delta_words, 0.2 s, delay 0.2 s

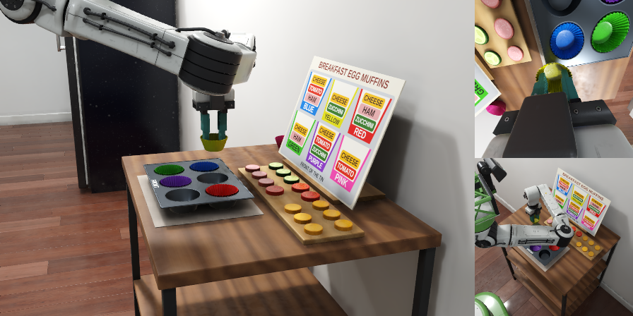R -57 348 1257, 0 100 0, -96 0 -29, 30. Base. Camera 442, 0 31 95, 100 0 0

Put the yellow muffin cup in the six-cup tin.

R right 1 down 2 near 102 tipaway 0 open 2 B500500500
